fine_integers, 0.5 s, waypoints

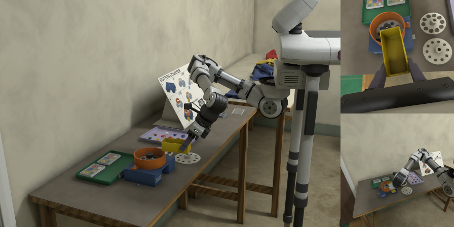R 585 255 143, 56 -9 -83, -14 -99 1, 49. Base. Camera 363 1716 781, 18 -93 -32, -98 -18 -3
58527,25450,14254,29461,-2083,9099,4950,0,0,0

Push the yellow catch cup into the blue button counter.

55919,29903,6058,29009,-4122,8867,3952,1,10,0
